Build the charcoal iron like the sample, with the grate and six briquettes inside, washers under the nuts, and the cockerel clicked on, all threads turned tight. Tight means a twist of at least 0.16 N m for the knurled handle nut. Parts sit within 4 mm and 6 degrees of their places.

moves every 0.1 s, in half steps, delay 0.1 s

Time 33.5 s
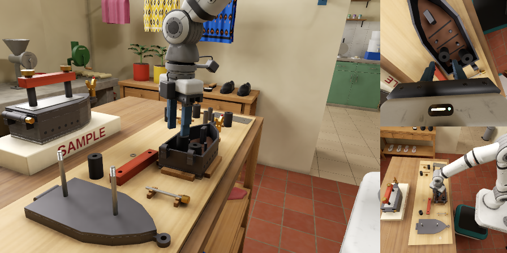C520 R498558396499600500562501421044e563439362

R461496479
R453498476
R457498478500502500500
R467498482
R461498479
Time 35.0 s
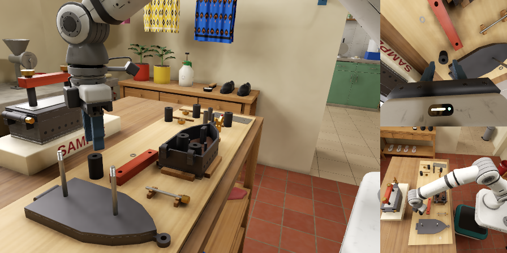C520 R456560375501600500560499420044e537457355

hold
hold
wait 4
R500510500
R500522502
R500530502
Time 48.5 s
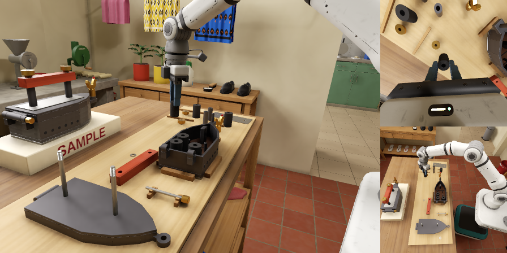C520 R495558457500600500538500408028e554462394

R544472398
R542474400
R541474404498498500500
R535478415
R531482428
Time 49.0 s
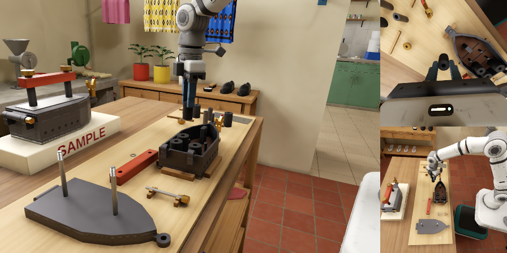C520 R506551431500600500538500408028e565443377

R524486445500500500500
R517488458
R515492462
R515496460
R517502458
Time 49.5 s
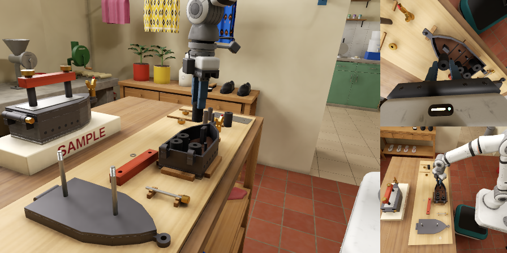C520 R512547416500600501539501408028e572436367

R517506460
R516510464
R514514468
R511524471
R510532477
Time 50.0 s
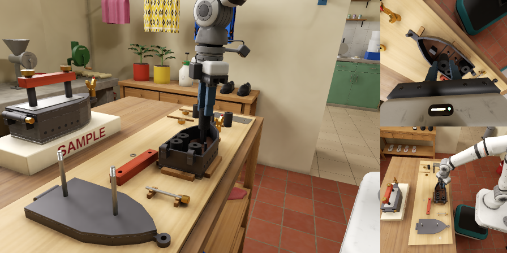C520 R516549406500600501539501408028e576433362

R506530487
R503520494
R500510498
hold
hold
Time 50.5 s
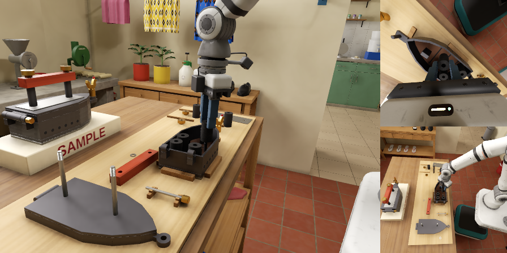C520 R517556403500600500539500408028e574434362

hold
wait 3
R500506502500498500500
R500512502
R500518500
R502520500
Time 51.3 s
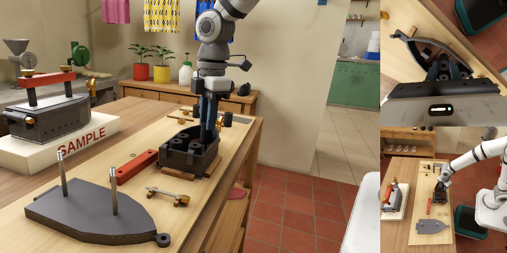C520 R517557403500600500540500408028e573435363

R502524500
R500524500
R500520500
R500514500
hold
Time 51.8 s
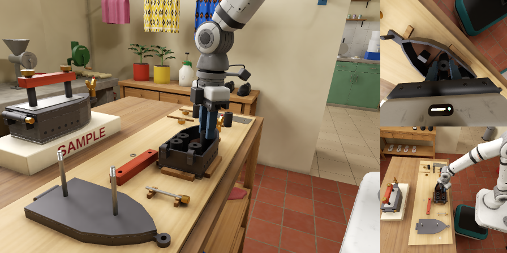C520 R517563403500600500540500408028e570437365

hold
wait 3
R500500498500500502510
R500500498500500502508
hold
hold
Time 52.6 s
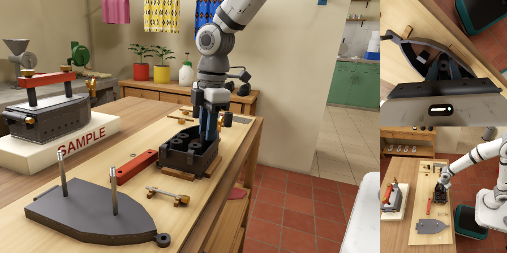C520 R517563403499600500540501408033e570437365

hold
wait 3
R502488502
R503476507500500500508
R509466528500504500500
R519462552500508498500
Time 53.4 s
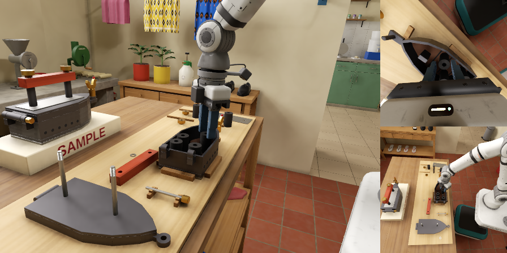C520 R517561404499600500540501408036e571436365

R526470571500510498500
R531480580500510500500
R528490576500508500500
R523492565500508500500
R516496547
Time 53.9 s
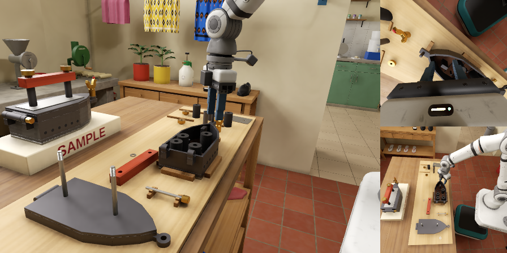C520 R524555421499600500532500405044e576436370

R514498535500504498500
R514500537502506498500
R516502547502508500500
R525506569500508500500
R532508587500510500500
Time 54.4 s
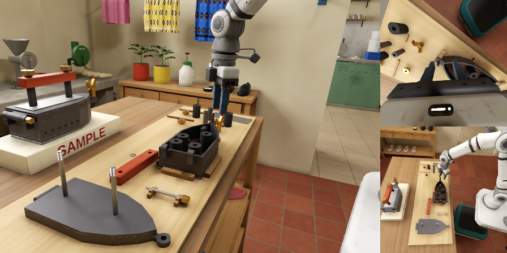C520 R528554433500600500527500404044e576438376

R536508596500512500500
R536508598500512500500
R533508591500512498500
R529510580500510498500
R524512563500508500500
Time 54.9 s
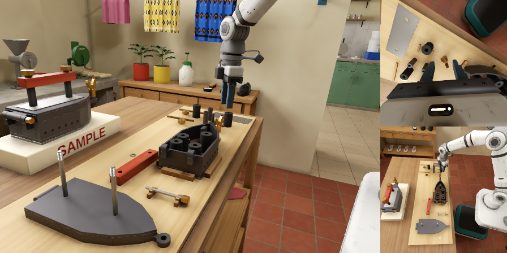C520 R537557457500600499517499401044e577446390

R518516548500506500500
R511516528502504500500
R504514513502502500500
R502508502
hold
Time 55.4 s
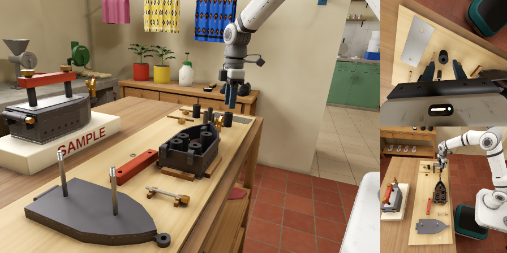C520 R541560468500600500512500401044e577451398

hold
hold
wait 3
R500510500
R500520500
R500528500
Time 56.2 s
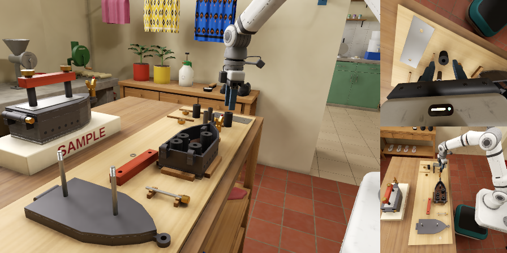C520 R541562468500600500512500401044e577451398

R500528500
R500524500
R500518500
hold
hold
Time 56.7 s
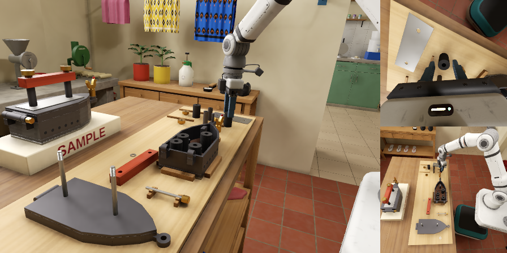C520 R541568468500600500512500401044e576454401

R500498500500500500482
hold
hold
hold
hold
hold
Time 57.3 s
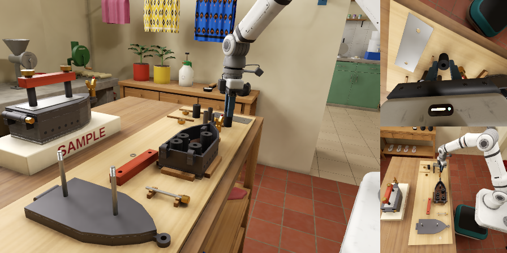C520 R541568468500600500512500401028e576454401

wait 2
R500488500500500500496
R500472498
R500446498
R497430495
R491432484500498500505
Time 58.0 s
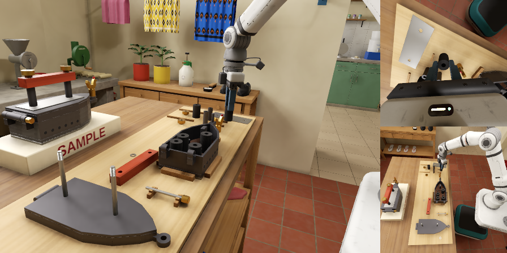C520 R541560467500600500512500401028e577452399

R486446473500496500500
R485464471
R485478471500496500500
R480486464498494500500
R473484455500494500500
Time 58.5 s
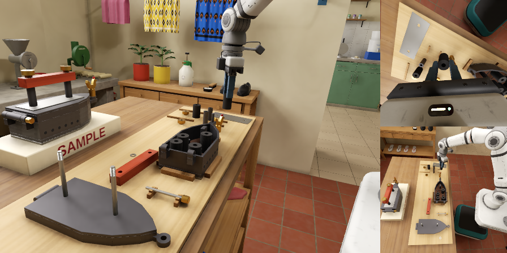C520 R537550461500600500515500401028e578445391

R472482451500494500500
R474484451500494500500
R478488462498494500500
R481490468
R476490461500496500500
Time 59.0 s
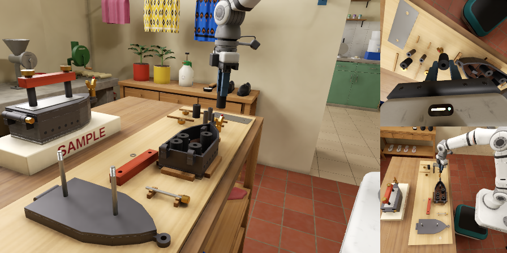C520 R530546449500600500521500402028e577441383

R470490448500494500500
R469490444500492500500
R472494449500492502500
R477496459500494502500
R481498466500496500500
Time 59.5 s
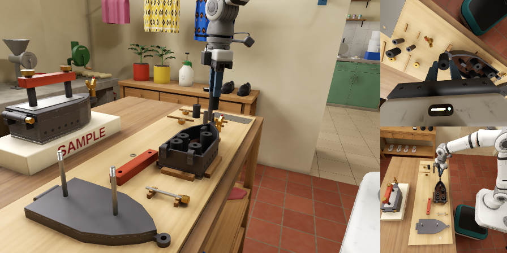C520 R523544437500600500526500403028e576438376

R477502459500494500500
R469508444500492500500
R458514426500490500500
R451520417500490502500
R453524419500490502500
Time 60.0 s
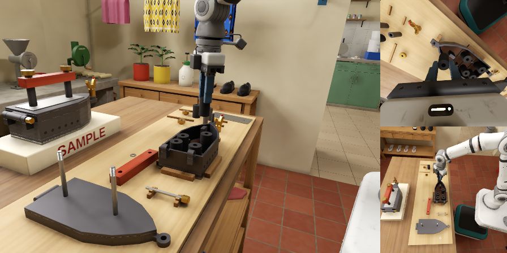C520 R515546422500600501533501405028e574437370

R461526430500490500500
R470530448
R479530466498496502500
R489526482
R497518491500498500500
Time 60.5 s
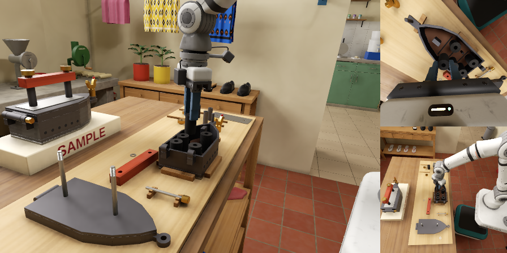C520 R506553408499600500539500408028e568438366

R500510498
hold
hold
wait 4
R498506500
R498512500
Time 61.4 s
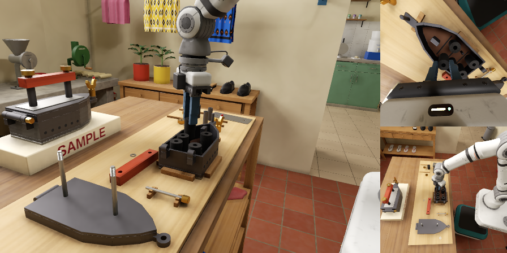C520 R506555408500600500539500408028e567438366

R498518500
R500520500
R502524500
R502524500
R500520500
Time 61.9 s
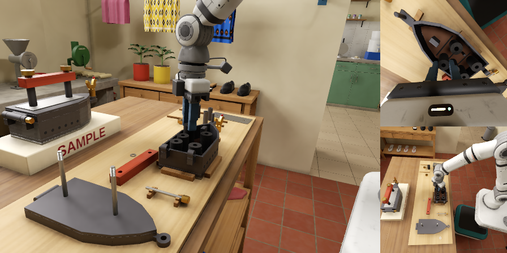C520 R506560408500600500539501408028e565440368

R500512500
R500506500
hold
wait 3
R500500498500500500510
R500500498500500500508
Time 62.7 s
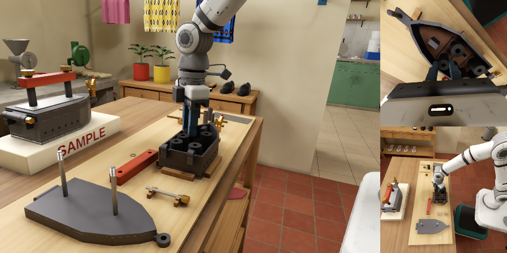C520 R506563408500600500539500408028e563441369

R500500500
hold
hold
hold
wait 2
R500486500
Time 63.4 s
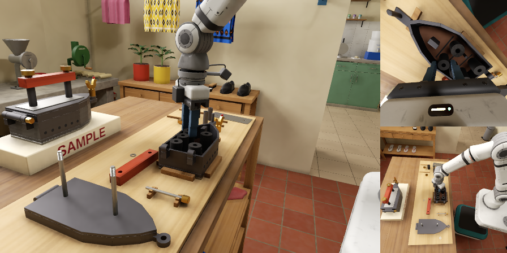C520 R506563408500600500539500408036e563441369

R501474504500500500508
R501466516500502502500
R503466527
R502476533500502500500
R504488537
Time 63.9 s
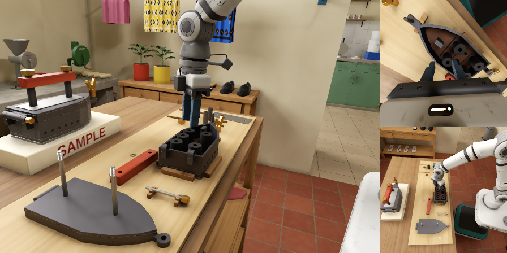C520 R506556412499600500538501408044e566439368

R504496558500502498500
R506496582500504500500
R509500601500506500500
R512502610500506500500
R511504613500506500500
